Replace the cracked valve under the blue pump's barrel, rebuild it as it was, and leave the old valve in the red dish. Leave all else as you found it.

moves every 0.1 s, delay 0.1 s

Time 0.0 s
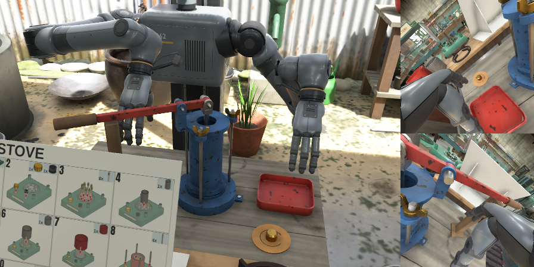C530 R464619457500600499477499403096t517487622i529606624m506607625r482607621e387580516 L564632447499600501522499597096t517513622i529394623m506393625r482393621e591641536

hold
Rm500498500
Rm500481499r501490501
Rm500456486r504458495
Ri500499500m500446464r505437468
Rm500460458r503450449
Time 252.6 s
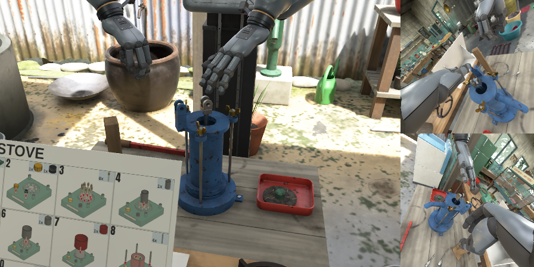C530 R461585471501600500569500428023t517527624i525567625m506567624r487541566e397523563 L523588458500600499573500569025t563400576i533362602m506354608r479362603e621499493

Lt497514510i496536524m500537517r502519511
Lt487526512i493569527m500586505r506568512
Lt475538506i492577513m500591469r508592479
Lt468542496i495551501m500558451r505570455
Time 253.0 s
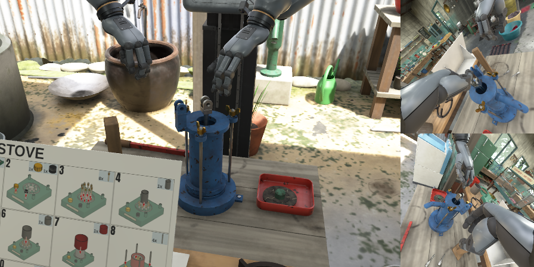C530 R461585471501600500569500428023t517527624i525567625m506567624r487541566e397523563 L523588458500600499573500569000t554418587i527412628m506420621r484411618e621499493

Lt475530493r502528456
hold
Lt490507496i500499500r500500492
Ri500501500 Lt491503494i500496501m500500499r500500497
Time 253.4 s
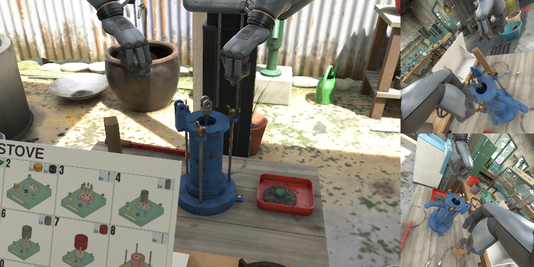C530 R461585471501600500569500428023t517527624i525567625m506567624r487541566e397523563 L523588458500600499573501569000t535452586i523458622m506456576r487460569e621499493

Rt515506500i501511501m500505502r500499502 Lt491503496i500495502
Rt539523492i503534498m500521505r500499516 Lt491503494i501490504
Rt549541478i506557486m500553499r499526547 Lt491504496
Rt534554463i506559474m500573479r494577545 Lt491504494
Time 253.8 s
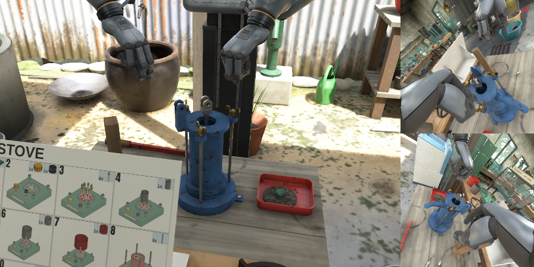C530 R461585471501600500569500428029t546540621i528591625m506582629r487539578e397523563 L523588458500600499573500569000t535453586i523465618m506456575r487460567e621499493

Rt501555458i504536479m500558473r492596514 Lt491504496i501487506
Rt488537472m500530479r493571485 Lt497501497
Rt492513490i501505495m500505496 Lt498500498
Rt497499502i499492507m500491508r499509492
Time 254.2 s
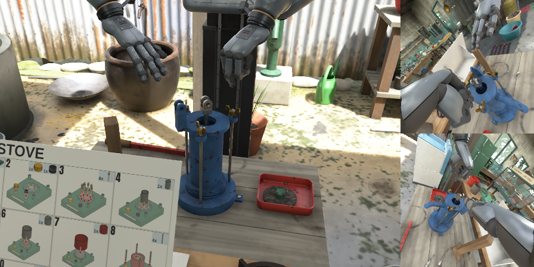C530 R461585471501600500569500428027t562600576i533638602m506650604r479635605e397523563 L523588458500600499573500569000t526457581i524452624m506456575r487460567e621499493

Rt497486510i496463524m500451521r502482511
Rt488473512i493431526m500411501r507431514
Rt476461507i492421512m500414467r508407480
Rt467458496i495447500m500449454r505430454 Lt499499500i500501500
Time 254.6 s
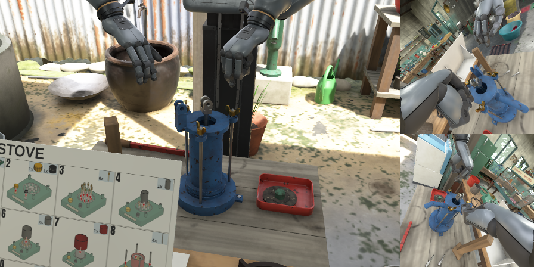C530 R461585471501600500569500428000t554582587i527587628m506574619r484589619e397523563 L523588458500600499573500569000t524457581i524452624m506456575r487460567e621499493

Rt477472494r502472455
Rt488486495
Ri500503501m500499494r500500493
Rt491496493i500505501 L501501500500500501500
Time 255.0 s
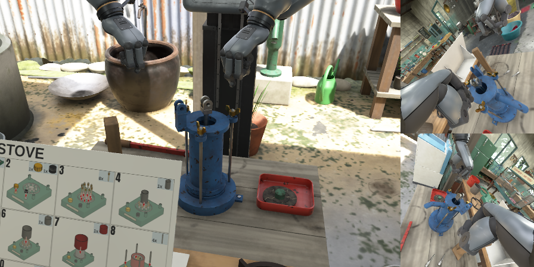C530 R461585471501600500569500428000t535548587i523540621m506544579r487540568e397523563 L523588458500600499573500569000t523456581i523453624m506456575r487460567e621499493

Rt491496494r500500499 L502504498498500504500
Rt492496496i501508503 L503508497495500508500
Rt492496495i501511505 L505512496494500511500
Rt493495496i501512505 L506514496493501513500
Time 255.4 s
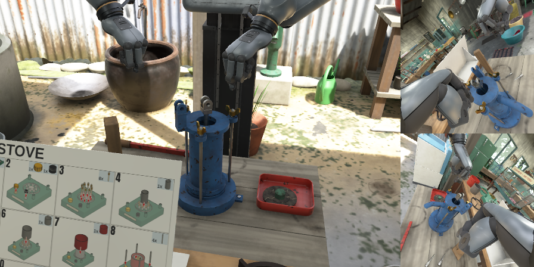C530 R461585471501600500569500428000t534545586i523536619m506544575r487540567e397523563 L524590457492600494572509568000t523456581i523453624m506456575r487460567e624504495

Rt493495495 L506513496493501512500
Rt494496496i501513505 L505512497494501510500
Rt494496497i501514506 L503509498496500508500
Rt494495496 L502506499497500506500
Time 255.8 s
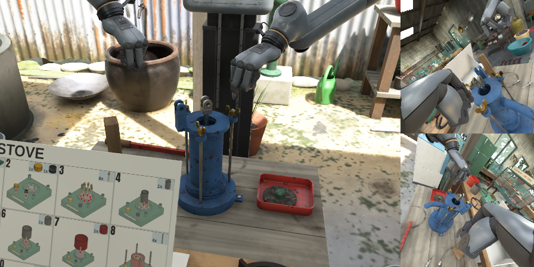C530 R461585471501600500569500428000t534543585i522535618m506544575r487540567e397523563 L526596456477596486570527566000t523456581i523453624m506456575r487460567e632517500

Ri501515506 L501503499
Rt495495496
hold
hold
Rt495495495 L498508495
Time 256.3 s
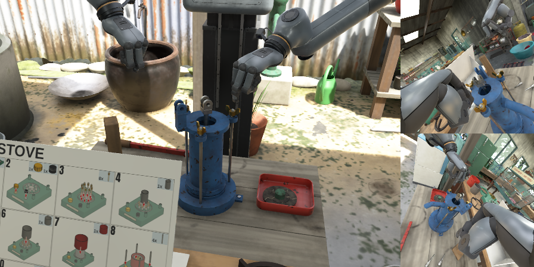C530 R461585471501600500569500428000t535543585i522535618m506544575r487540567e397523563 L526597455473595484569531566000t523456581i523453624m506456575r487460567e634522502

L496517491
Rt495496496 L497520493
Rt495495495 L497517497
L491510503
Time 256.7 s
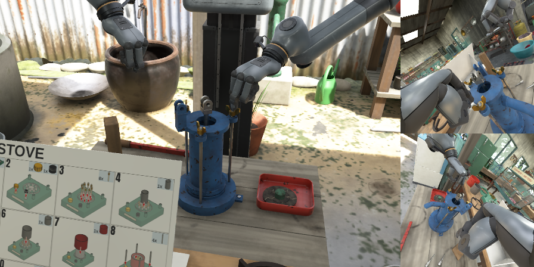C530 R461585471501600500569500428000t535543585i522535618m506544575r487540567e397523563 L525603453473595484569530566000t523456581i523453624m506456575r487460567e632527500

L485503508
Rt495496496 L488500515e495503495
Rt495496496i501514506 L497500520e501501502
L509500519e510499511
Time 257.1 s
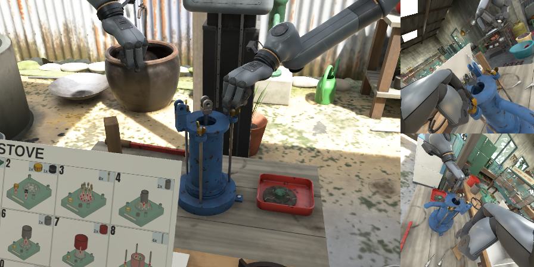C530 R461585471501600500569500428000t533540582i523542622m506544575r487540567e397523563 L520605456473595484569530566000t523456581i523453624m506456575r487460567e630530497

Rt497498498i500506502 L518501515500500501500e514497516
Rt497500498i500502500 L521500504i500502499
L521500493i500505498
Rt497501498i500499500 L514500482i499507498
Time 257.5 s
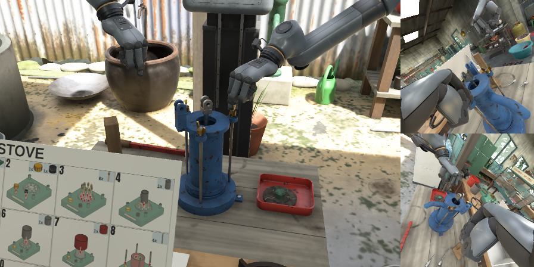C530 R461585471501600500569500428000t528541582i524550625m506544575r487540567e397523563 L526605462472595484569531565000t523456581i524449625m506456575r487460567e635529503

Rt499501499i500502501 L506501476i499507497
Rt498502498i500501500 L494501477i500503499
L484500484i500501500
Rt500501499 L479500496
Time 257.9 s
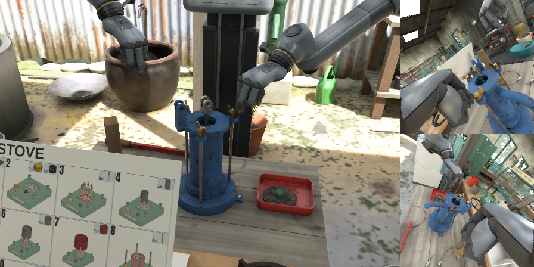C530 R461584471500600500569500428000t526542581i524548624m506544575r487540567e397523563 L528606454472595484569531566000t523456581i523459621m506456575r487460567e634529502

Rt500501499i500502501 L479499507i500497501
L485499517i500496502e494500493
L493500523i500497501
Rt500501499i500499500 L505500522i500497501
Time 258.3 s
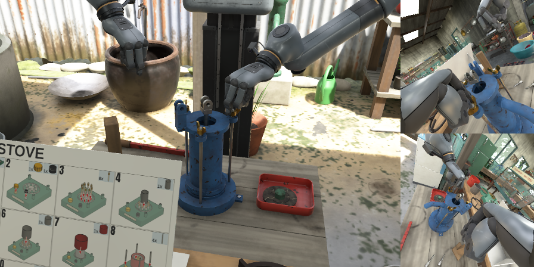C530 R461585471500600500569500428000t525543581i524548624m506544575r487540567e397523563 L521606455473595484569531566000t523457581i523454623m506456575r487460567e630530497

Ri500499500 L515500517i500499500
Rt499501500 L521500506
L522501495
L516501485
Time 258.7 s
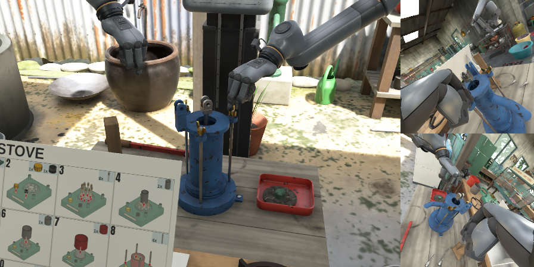C530 R461585471501600500569500428000t525543581i524547624m506544575r487540567e397523563 L525606461473595484569531565000t523456581i524451625m506456575r487460567e634529502

Rt499501500 L507500478
L496500477i500499500
L486500482
L479500493i500498501e485500482
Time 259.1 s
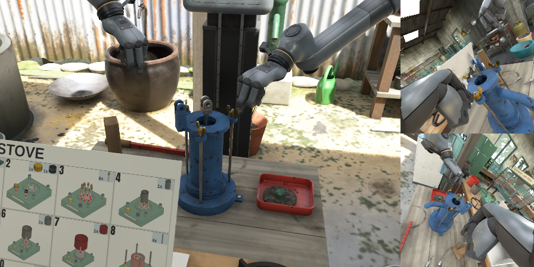C530 R461584471500600500569500428000t524543581i523547624m506544575r487540567e397523563 L529606455472595484569531566000t523457581i523454623m506456575r487460567e635529503

L478500505
L484500515
L492500522i500498501
L504500522
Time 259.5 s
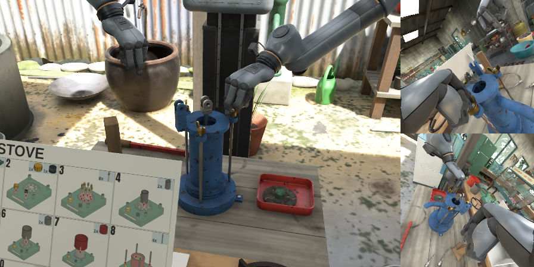C530 R461585471500600500569500428000t524544581i523547624m506544575r487540567e397523563 L521606455473595484569531566000t523457581i524452624m506456575r487460567e630530497

L514500518
L520500508i500503499
L522500497
L517501486i500505498
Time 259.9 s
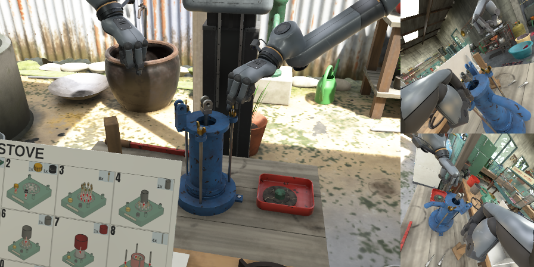C530 R461585471501600500569500428000t524544581i523547624m506544575r487540567e397523563 L525606461473595484569531565000t523456581i524449625m506456575r487460567e634529502

L509501478
L497501477i500502499
L487500481
L480500492e485500482
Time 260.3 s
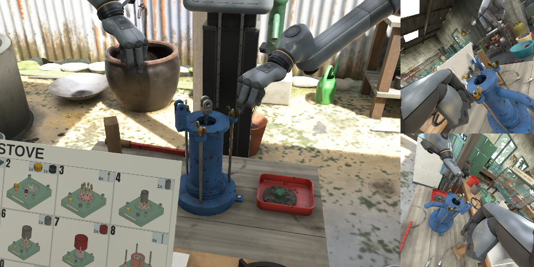C530 R461584471500600500569500428000t524544581i523547624m506544575r487540567e397523563 L529606455472595484569531565000t523457581i523455623m506456575r487460567e634529503

L478499502
L483499513
L490499522
L502500524i500499501
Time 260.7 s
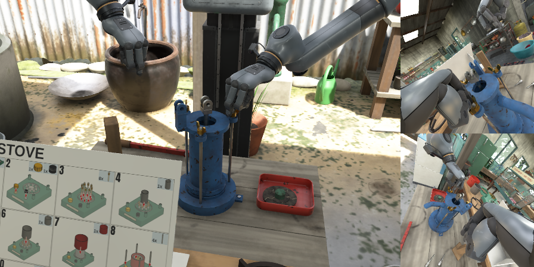C530 R461585471501600500569500428000t524544581i523547624m506544575r487540567e397523563 L521606454473595484569531566000t523457581i523455623m506456575r487460567e629529497

L512500520i500498501
L520500510i500501500
L522501499i500503499
L518501487
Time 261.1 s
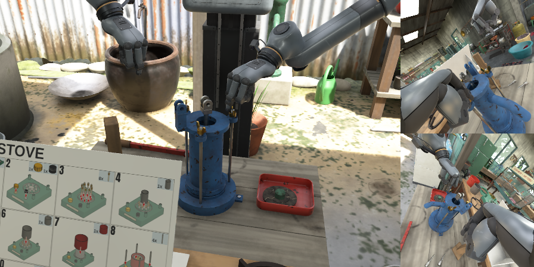C530 R461585471501600500569500428000t524544581i523547624m506544575r487540567e397523563 L525606462473595484569531565000t523456581i524448625m506456575r487460567e634529501

L512501477
L499500476i500503499
L488500480e487500484
L481500490e485499482
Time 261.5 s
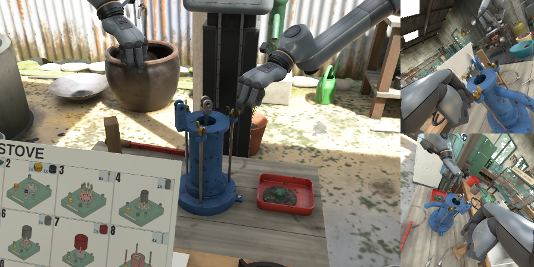C530 R461584471500600500569500428000t524544581i523547624m506544575r487540567e397523563 L529606455472595484569531566000t523456581i523455623m506456575r487460567e635529503

L478500500i500497501e484502483
L482500509e491502490
L489499515i500498501e496502496
L496499516e501501501
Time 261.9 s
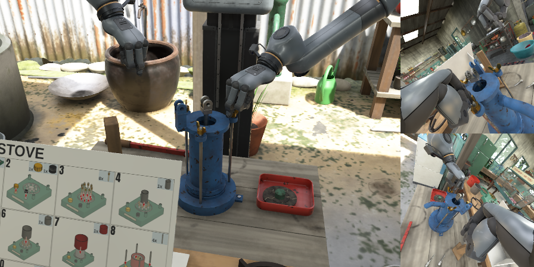C530 R461585471501600500569500428000t524544581i523547624m506544575r487540567e397523563 L522607454473595484569531566000t523457581i523454624m506456575r487460567e629529497

L500500515e504502504
L504500512
L505500509
L503500506
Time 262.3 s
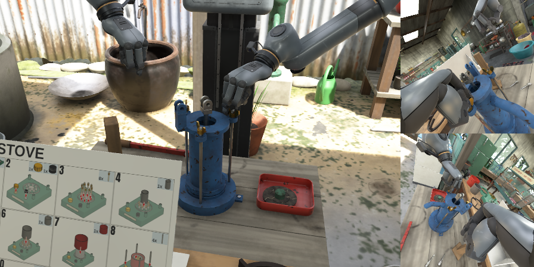C530 R461585471501600500569500428000t524544581i523547624m506544575r487540567e397523563 L521607459473595484569531566000t523456581i524449625m506456575r487460567e630530498

hold
hold
L501500502i500505498
L501499502
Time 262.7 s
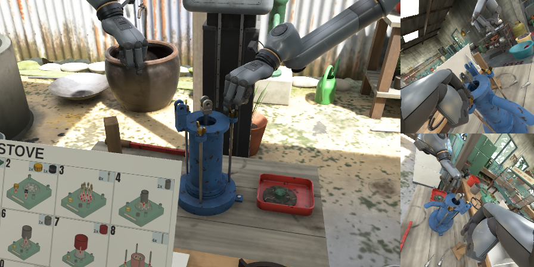C530 R461585471501600500569500428000t524544581i523547624m506544575r487540567e397523563 L522607460473595484569531566000t523456581i524448625m506456575r487460567e631529499

L500492500i499508497
L498484497500501500500i499511496
L496472493500502500500i499508497
L493464488500504500500i500505498
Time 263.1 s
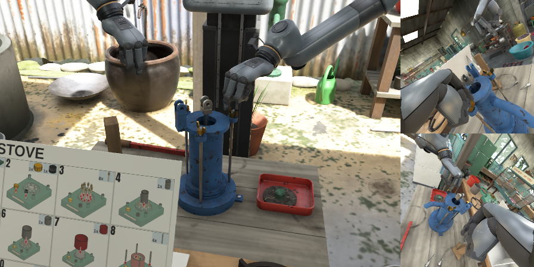C530 R461585471501600500569500428000t524544581i523547624m506544575r487540567e397523563 L522603459473595484569531565000t523456581i524452624m506456575r487460567e631527498

L486468477500508500500i500498501
L480477465500510499500i500497501
L476489458500510499500i500498501
L475499458500509500500
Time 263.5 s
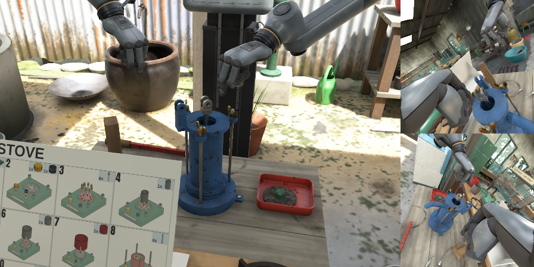C530 R461584471500600500569500428000t524544581i523547624m506544575r487540567e397523563 L516591450471595487575531558000t523456581i523453624m506456575r487460567e627517494

L480509466500508500500
L485515475500507500500
L491516483500505500500
L494513489499503501500
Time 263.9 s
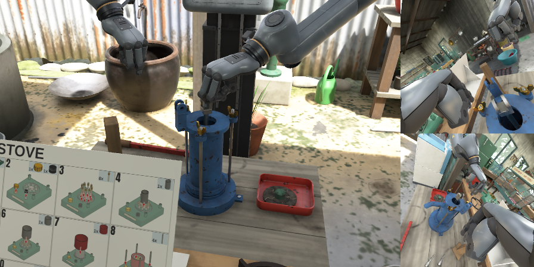C530 R461585471500600500569500428000t524544581i523547624m506544575r487540567e397523563 L507593435470595491582530548000t523456581i523453624m506456575r487460567e615519485

L497507495
hold
L500500501500500500500
hold
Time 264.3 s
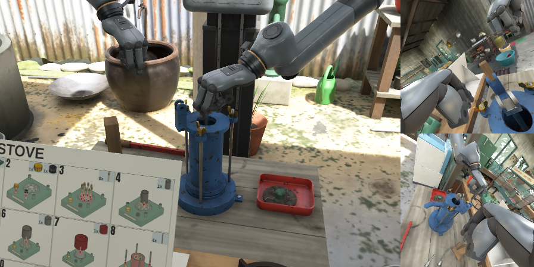C530 R461585471501600500569500428000t524544581i523547624m506544575r487540567e397523563 L505597432469595491583531545000t523456581i523453624m506456575r487460567e612523483

L500500500
hold
L499501499
L494507498
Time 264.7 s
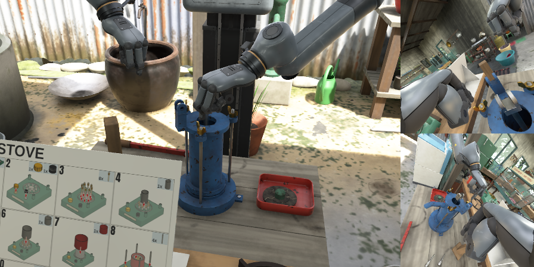C530 R461585471501600500569500428000t524544581i523547624m506544575r487540567e397523563 L505597432469595491584531545000t523456581i523453624m506456575r487460567e612523483

L490514496
L492518496
L496517499
L495510508
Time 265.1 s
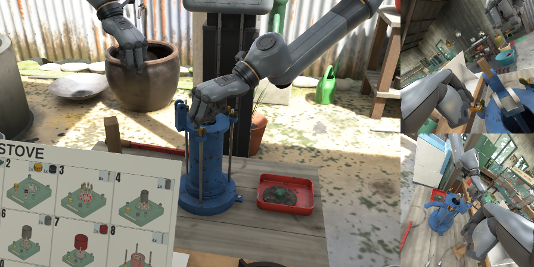C530 R461585471501600500569500428000t524544581i523547624m506544575r487540567e397523563 L502603430469595492584531545000t523456581i524453624m506456575r487460567e609528482

L493503516
L499499520
L509499518
L518500510
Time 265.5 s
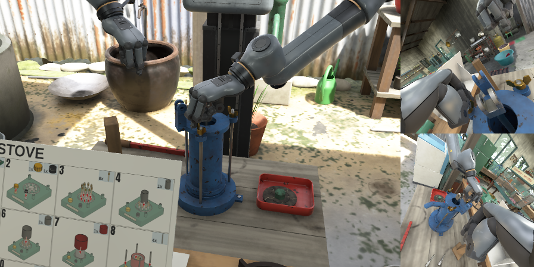C530 R461585471501600500569500428000t524544581i523547624m506544575r487540567e397523563 L501605437469595491584531545000t523456581i524452624m506456575r487460567e610531483

L522501501
L520501491
L514501482i500504499
L503500477i500504498
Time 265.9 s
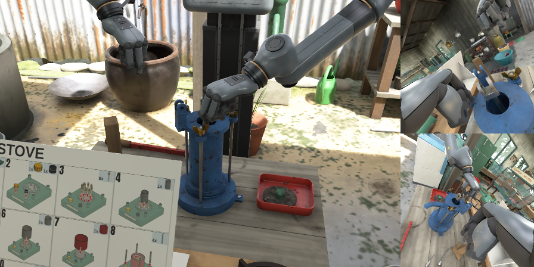C530 R461585471501600500569500428000t524544581i523547624m506544575r487540567e397523563 L508605436469595491584531545000t523456581i524451624m506456575r487460567e616531486

L493500477i500503499
L483500486i500502499
L479500496
L480500508i500499501
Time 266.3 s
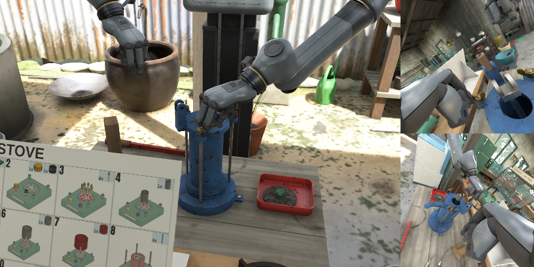C530 R461585471500600500569500428000t524544581i523547624m506544575r487540567e397523563 L505605429469595492584531545000t523456581i523459621m506456575r487460567e611530483

L485500518i500496502
L493500524i500495502
L504501525i500497501
L515500516
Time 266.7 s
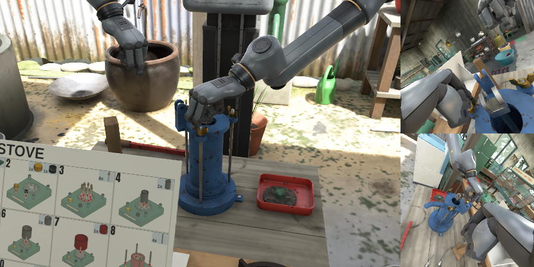C530 R461585471501600500569500428000t524544581i523547624m506544575r487540567e397523563 L501605436469595491584531545000t523456581i524453624m506456575r487460567e610531483

L522500506i500501500
L522501494
L516501484
L506501477i500503499
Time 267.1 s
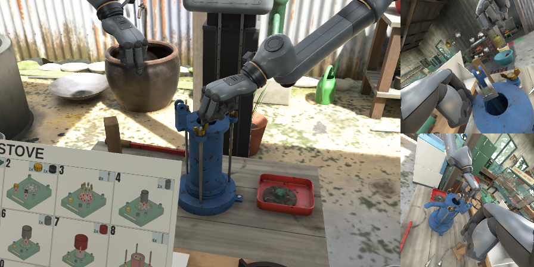C530 R461584471501600500569500428000t524544581i523547624m506544575r487540567e397523563 L508605437469595492584531545000t523456581i524449625m506456575r487460567e616531486

L495500477i500503499
L485500483
L479500493
L479499505
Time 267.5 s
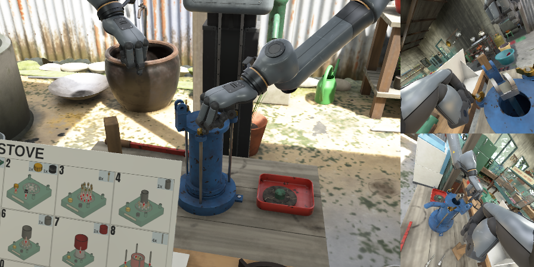C530 R461585471500600500569500428000t524544581i523547624m506544575r487540567e397523563 L506606429469595492584531545000t523457581i523455623m506456575r487460567e612531484

L483499515
L492499522i500498501
L501500525e508499504
L513500519e515498508
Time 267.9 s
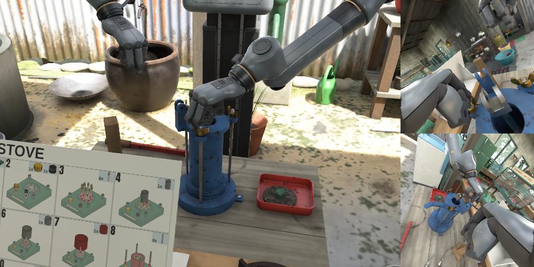C530 R461585471501600500569500428000t524544581i523547624m506544575r487540567e397523563 L501605435469595491583531545000t523456581i524451624m506456575r487460567e609531483

L521500509
L521500496
L518501486i500504498
L509501479i500505498
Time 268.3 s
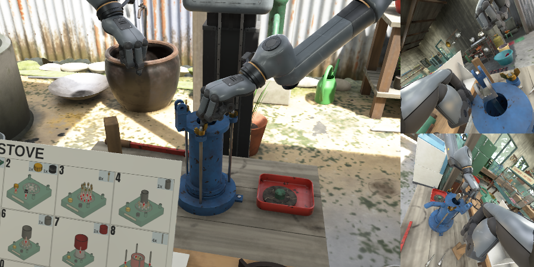C530 R461585471501600500569500428000t524544581i523547624m506544575r487540567e397523563 L508605437469595491584531545000t523456581i524450625m506456575r487460567e615531486

L498500477
L487500481i500499501
L480500490i500498501
L479500502
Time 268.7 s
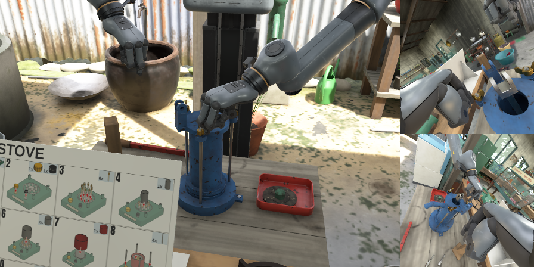C530 R461585471500600500569500428000t524544581i523547624m506544575r487540567e397523563 L506606430469595492584531545000t523456581i523457622m506456575r487460567e612531484

L481499512
L489499521i500496501
L499500525
L510500521i500497501
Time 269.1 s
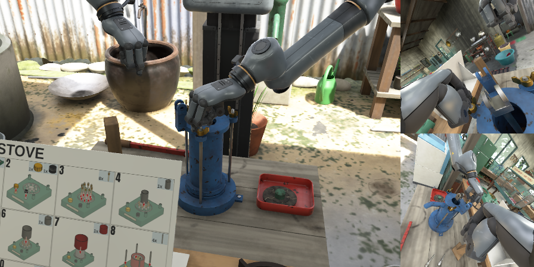C530 R461585471501600500569500428000t524544581i523547624m506544575r487540567e397523563 L501606434470595491583531546000t523456581i524452624m506456575r487460567e609531482

L519500512i500496501
L522500500i500505498
L519501489i499509497
L511501480i499512496
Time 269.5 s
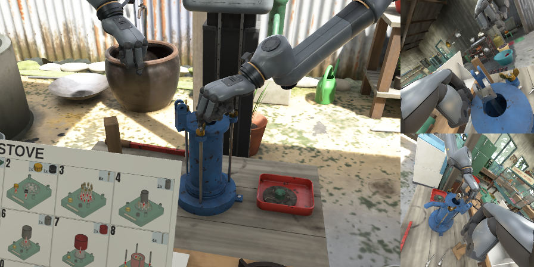C530 R461585471501600500569500428000t524544581i523547624m506544575r487540567e397523563 L507606438469595492584531545000t523456581i524447625m506456575r487460567e615531486

L503501475i499511496
L491501481i500501500
L482500487i500498501
L478499499i500497501
